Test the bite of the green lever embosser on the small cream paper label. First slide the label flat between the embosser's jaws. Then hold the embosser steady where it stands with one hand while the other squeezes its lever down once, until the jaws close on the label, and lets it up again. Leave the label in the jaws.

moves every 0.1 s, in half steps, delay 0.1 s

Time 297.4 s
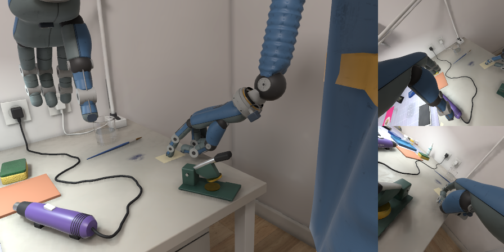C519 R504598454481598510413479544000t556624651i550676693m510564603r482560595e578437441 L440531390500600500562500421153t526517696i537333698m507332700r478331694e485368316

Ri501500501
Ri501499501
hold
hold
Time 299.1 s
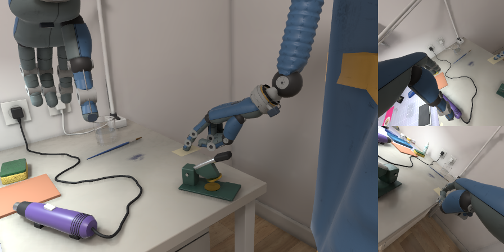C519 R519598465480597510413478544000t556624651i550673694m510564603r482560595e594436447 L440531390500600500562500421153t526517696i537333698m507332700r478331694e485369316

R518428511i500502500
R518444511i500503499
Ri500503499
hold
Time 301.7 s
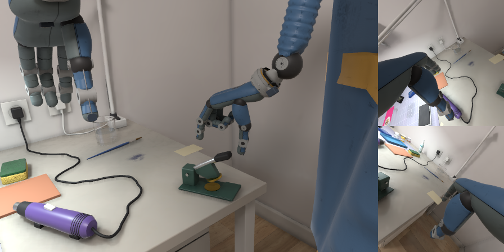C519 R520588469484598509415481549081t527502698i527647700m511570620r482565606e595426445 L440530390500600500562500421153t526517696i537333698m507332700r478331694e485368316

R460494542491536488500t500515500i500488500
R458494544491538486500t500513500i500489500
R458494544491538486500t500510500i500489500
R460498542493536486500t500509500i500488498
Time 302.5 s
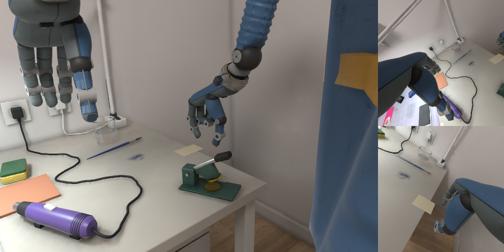C519 R509590482498600500437498578035t528532690i528616687m511570620r482565606e567424430 L440531390500600500562500421153t526517696i537333698m507332700r478331694e485368316

R490538498t499500508i500495502m500500498r500500498
R494532496t500498501i501498497m500500501r500500501
R496524494t500502493m500500501r500500501
Rm500500501r500500501
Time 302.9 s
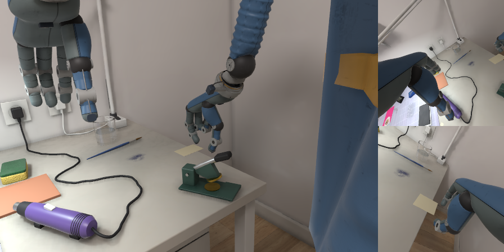C519 R507596481499600501439499579033t529533689i529615686m511570620r482565607e563429429 L440531390500600500562500421153t526517696i537333698m507332700r478331694e485368316

hold
hold
hold
Li500499500
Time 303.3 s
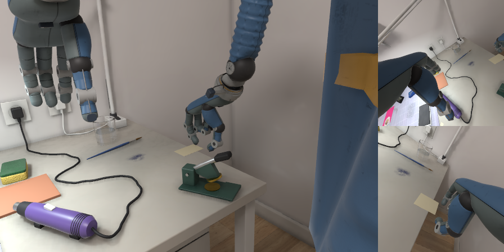C519 R507597481499600502439498579032t528534684i529615686m511570620r481565607e562430429 L440531390500600500562500421153t526517696i537333698m507332700r478331694e485368316

Lt528486503i501489496m500495500r500499500
Lt576439495i504468484m500474495r499488496
Lt594392467i508449467m500451485r496466486
Lt558364436i508452463m501439470r494458479
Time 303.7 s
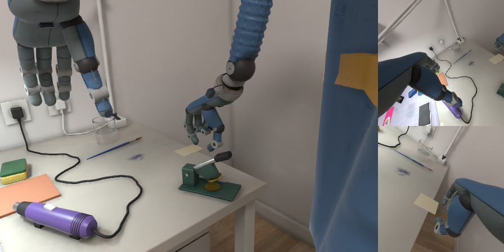C519 R507597481499600502439498579032t528534684i529615686m511570620r481565607e562430429 L440531390500600500562500421142t584482697i540312689m507314697r477323691e485368316

Lt491376429i506470473m501459475r494462475
Lt464424454i502487486m501481485r495472476
Lt477474486i501494493m500490491r498489491
Lt496500503i502497497m500506506r500501501
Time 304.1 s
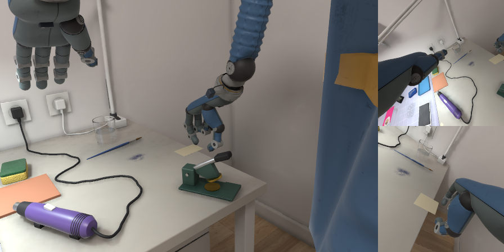C519 R507597481499600502439498579032t528534684i529615686m511570620r481565607e562430429 L440531390500600500562500421043t599339621i546278663m508261668r470273660e485368316

Lt495511514i503512510m500580535r502544528
Lt481521523i504533525m501657503r508627519
Lt466528523i503540527m501652434r511655454
Lt463523515i502527514m501586409r509609411
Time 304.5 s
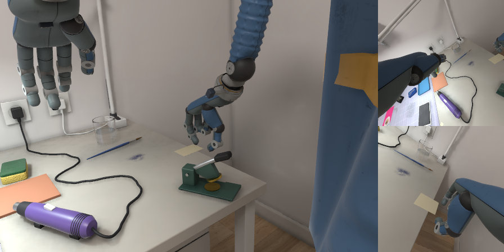C519 R507597481499600502439498579032t528534684i529615686m511570620r481565607e562430429 L440531390500600499562499421000t579361646i550313690m509416668r478406677e485368316

Lr504536424
Lt489505501i500505500
Lt499504502i500501500m500500490r500500490
Lm500499492r500498493
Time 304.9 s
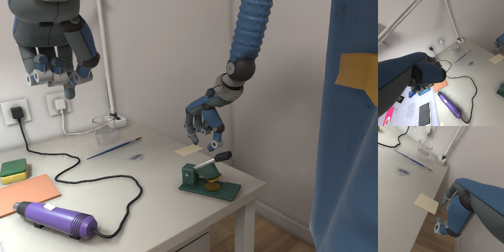C519 R507597481499600502439498579032t528534684i529615686m511570620r481565607e562430429 L440530390500600500562500421000t555373651i550324693m509437610r482442601e485368316

R498498496 Lt501503500
R494498494500498500500
R486498489
R479498485500496500500
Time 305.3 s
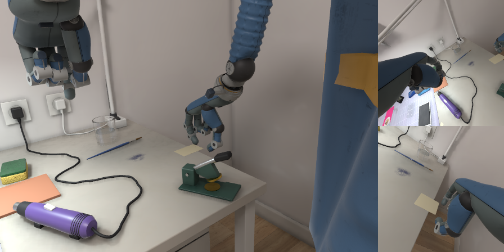C519 R507597481499600501438498579032t528534684i529615686m511570620r481565607e562430429 L440531390500600500562500421000t556376651i550324694m509436603r482440595e485368316

R475498479
R473496477
R477496479
R483496483
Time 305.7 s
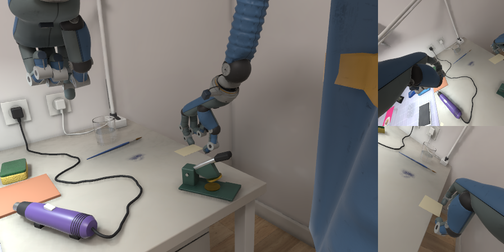C519 R503597478499600501437498578032t528534684i529615686m511570620r481565607e560431427 L440531390500600500562500421000t556376651i550324694m509436603r482440595e485368316

R490496490
hold
hold
R500496498
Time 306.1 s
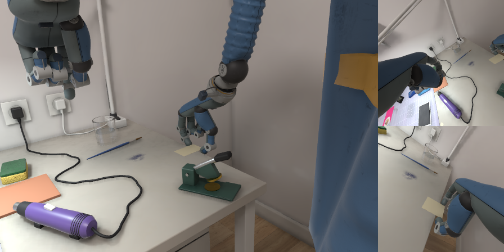C519 R501597477499600501437498578032t528534684i529615686m511570620r481565607e557431425 L440531390500600500562500421000t556376651i550324694m509436603r482440595e485368316

Rt501504493i501496493
hold
Rt501503496i500500499
Rt499499504i499500503m500500498r500500498
Rt499499503i500498500m500500496r500500496
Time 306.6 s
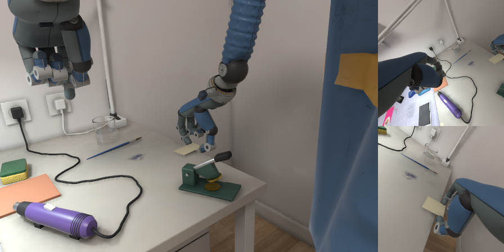C519 R501597477499600501437498578028t529538678i530614681m511570620r481565607e558431425 L440531390500600500562500421000t556376651i550324694m509436603r482440595e485368316

Rt500500501m500500495r500500496
Rt501502497i501498496m500500502r500500502
Rt501505495i501497497
Ri501497498
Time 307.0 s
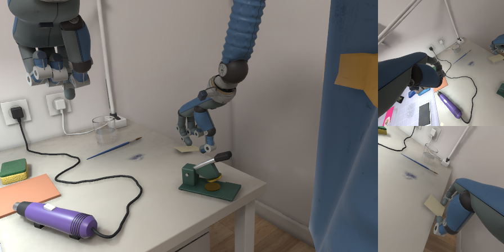C519 R501597477499600501437498578027t530538679i530611679m511570618r482565605e558431425 L440531390500600500562500421000t556376651i550324694m509436603r482440595e485368316

Ri501495500
Ri500495500
Rt500498502i500499500m500500499r500500499
Rm500500497r500500497
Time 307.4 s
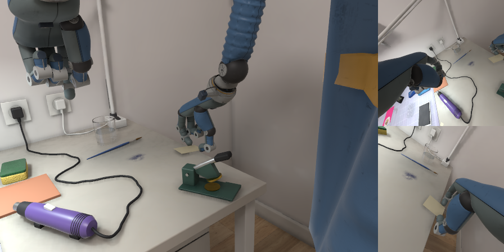C519 R501597477499600501437498578023t529540676i531608679m511570620r481565606e558430425 L440531390500600500562500421000t556376651i550324694m509436603r482440595e485368316

Ri500501499m500500496r500500496
Rm500500496r500500496
hold
Rt500501499i500499500m500500498
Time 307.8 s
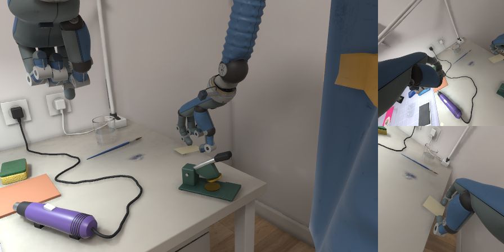C519 R501597477499600501437498578026t529538678i531609678m511570615r482565602e558430425 L440531390500600500562500421000t556376651i550324694m509436603r482440595e485368316

hold
hold
hold
hold
R502492498
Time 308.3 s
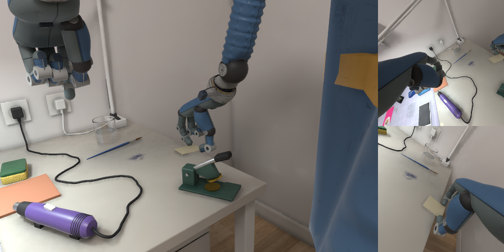C519 R501597477499600501437498578025t529538677i531609678m511570614r482565601e558430425 L440531390500600500562500421000t556376651i550324694m509436603r482440595e485368316

R502488498
R502482498
R500480498t500501499r500501499
R500484498
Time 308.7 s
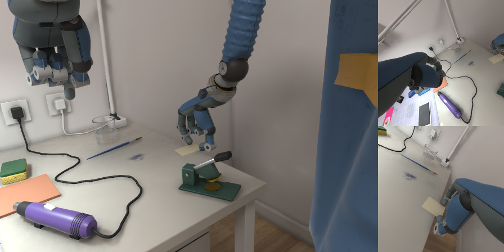C519 R501596477499600501437498578024t529539677i531608678m511570614r482565601e558430425 L440531390500600500562500421000t556376651i550324694m509436603r482440595e485368316

Rt500502499i500497500m500500506r500500505
Rt500503500i500495500r500499506
Rt500506500
Rt500502500i501495500
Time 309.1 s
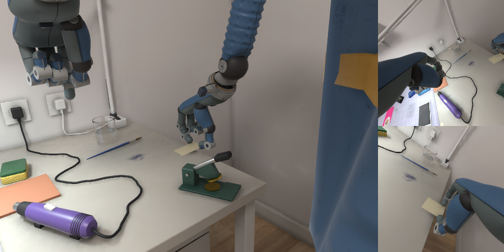C519 R501595477499600501437498578022t529540676i531606679m511570619r482565606e558428425 L440531390500600500562500421000t556376651i550324694m509436603r482440595e485368316

Ri501494500
hold
R500492498t501498500i501493499
R500488496i501492499
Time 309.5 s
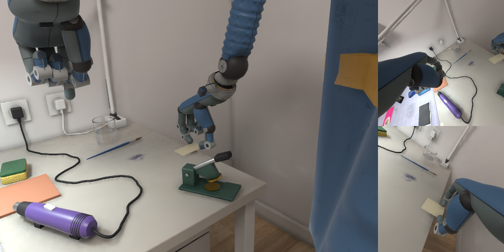C519 R501595477499600501437498578022t529538677i531603680m511570619r482565607e558428425 L440531390500600500562500421000t556376651i550324694m509436603r482440595e485368316

R498484496
R498482496t500501499i501493498
R498486496i501492498
hold
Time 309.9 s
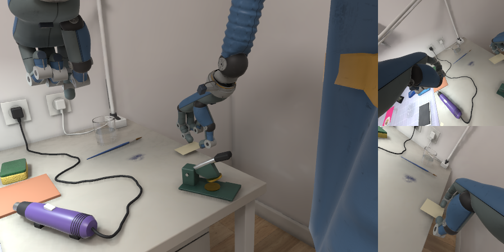C519 R501593476499600501437498578024t530535677i532599680m511570619r482565607e558427424 L440531390500600500562500421000t556376651i550324694m509436603r482440595e485368316

Ri501492498
R500496498i501492498
Ri501492498
Ri501492498
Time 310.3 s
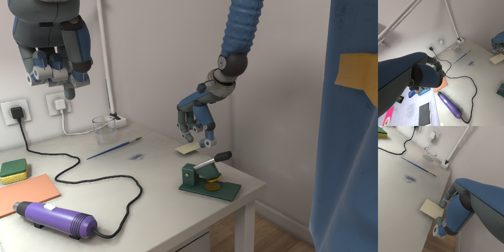C519 R500592476499600501437498578024t529533677i532596681m511570619r482565607e558426424 L440531390500600500562500421000t556376651i550324694m509436603r482440595e485368316

Ri501491498
hold
Ri501490497
Rt500506500i501493497
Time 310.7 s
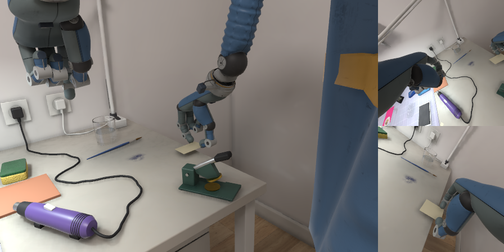C519 R500592476499600501437498578025t529531677i532595682m511570619r482565607e558426424 L440531390500600500562500421000t556376651i550324694m509436603r482440595e485368316

Rt500508499i501493496m500500498r500500498
Rm500500496r500500496
Rm500500496
R502496496m500500497r500501497
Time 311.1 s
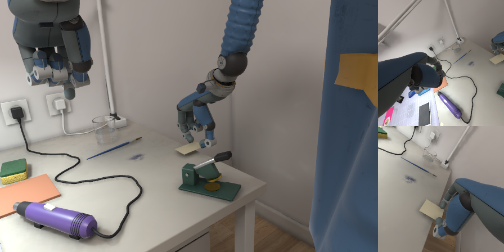C519 R500592476499600501437498578025t529531678i532594681m511570616r482565604e558426424 L440531390500600500562500421000t556376651i550324694m509436603r482440595e485368316

R502494490
R503492478
R508490462500496500500
R516490447500490500500
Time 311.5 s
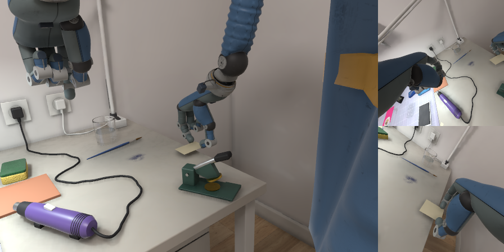C519 R500592475499600501437498578025t529531678i532594681m511570615r481566602e557425423 L440531390500600500562500421000t556376651i550324694m509436603r482440595e485368316

R531490433500480500500
R545492424500472500500t501508498m500500498r500500499
R560496417500462500500
R566498411498458500500e583496562
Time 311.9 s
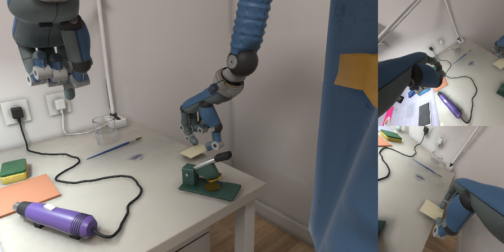C519 R505591465499600503430497571025t529531678i532594681m511570613r481566601e560422424 L440531390500600500562500421000t556376651i550324694m509436603r482440595e485368316

R570498411498454500500
R568496411496456500500
R566498413496458500500
R558500418496464500500
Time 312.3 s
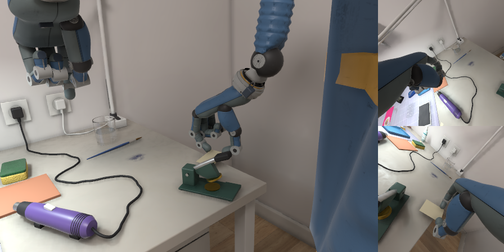C519 R517591450498600503414497551025t529531678i532594681m511570613r481566601e574420433 L440531390500600500562500421000t556376651i550324694m509436603r482440595e485368316

R545504426496474500500
R533506439496482498500
R520506455
R511504470
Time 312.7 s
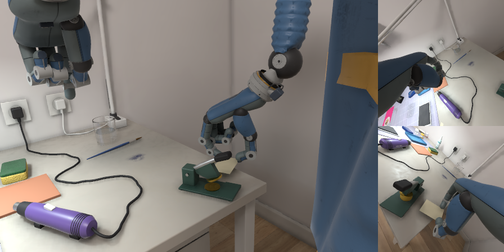C519 R522591441498600502409497540025t529531678i532594681m511570613r482566601e578420436 L440530390500600500562500421000t556376651i550324694m509436603r482440595e485368316

hold
hold
R500498496498500500500
hold
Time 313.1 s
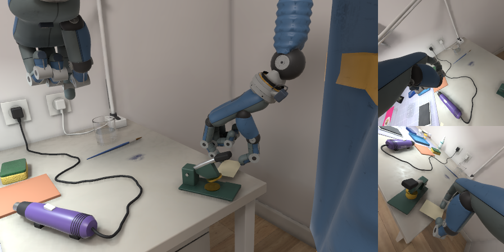C519 R523592439499600501408498539025t529531678i532594681m511570613r482566601e577420436 L440531390500600500562500421000t556376651i550324694m509436603r482440595e485368316

hold
R496496492
R491494484
R481494471
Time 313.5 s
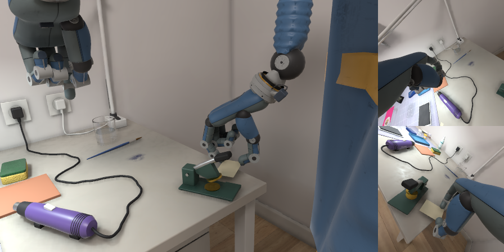C519 R523592438499600501408499539025t529531678i532594681m511570613r481566601e578420436 L440531390500600500562500421000t556376651i550324694m509436603r482440595e485368316

R472494459
R466496446
R465496438
R467498434
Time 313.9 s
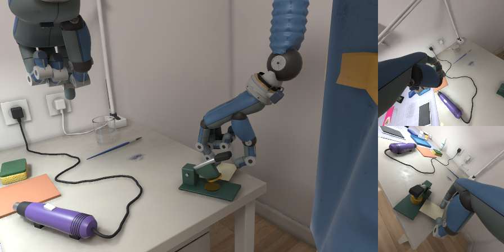C519 R518592431499600501408498539025t529531678i532594681m511570613r481566601e571420431 L440531390500600500562500421000t556376651i550324694m509436603r482440595e485368316

R471500437
R474502447
R480504455
R487504467
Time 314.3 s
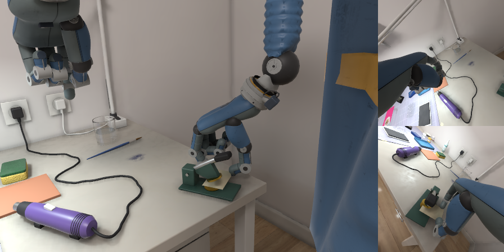C519 R514592423499600501408499539025t529531678i532594681m511570613r481566601e563420426 L440531390500600500562500421000t556376651i550324694m509436603r482440595e485368316

R493502480
R499500488i501499497m500500502r500500501
R502500492t500509498i499508497m500500504r500499504
R506500494i499513497m500499505r500499505
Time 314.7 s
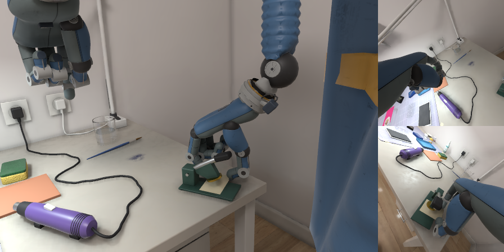C519 R513593420499600501408499539024t529533678i532596681m511570614r482566601e561421425 L440531390500600500562500421000t556376651i550324694m509436603r482440595e485368316

R510500494t500507498i498512498m500500504r500499504
R510500494t501504499i499509499m500500503
R512500495t501503499i500504500r500500501
R510500494t500501500i500500501
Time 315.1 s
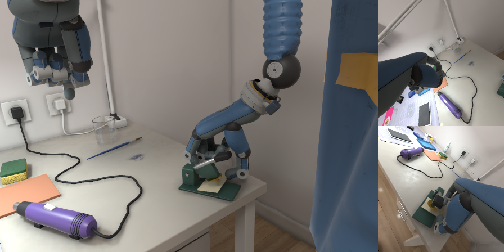C519 R514593420499600501408498539023t529541676i530611678m511570619r482564606e561422425 L440531390500600500562500421000t556376651i550324694m509436603r482440595e485368316

R510500494t500496502i499502503
Rt498494506i498505507
hold
Rt498497503
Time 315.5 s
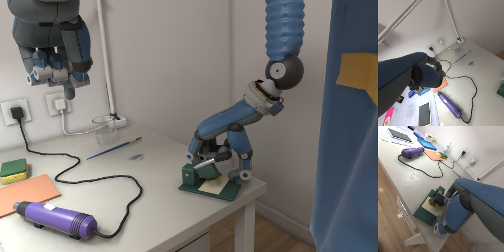C519 R515594419499600501408498539030t528537681i529616685m511570619r482565606e561422425 L440531390500600500562500421000t556376651i550324694m509436603r482440595e485368316

Rt500496505i499502505
R502494498t496491510i499503507
R502492498t498495507
R504492498t498495505i499504504
